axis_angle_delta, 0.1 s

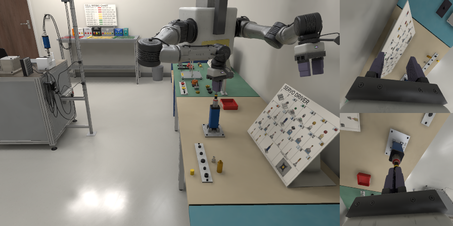R 353 -205 238, 0 0 -100, -1 -100 0, 3. L 713 -75 388, 36 -3 -93, -13 -99 -2, 55. Base. Camera 1200 -979 633, -78 47 -42, 51 86 0

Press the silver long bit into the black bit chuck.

right position: -0.1 -0.1 -0.8; rotation: -0.40 -0.91 -0.11 0.1; gripper: 0.0
left position: 0.0 0.0 0.0
base: 0.0 0.0 0.0
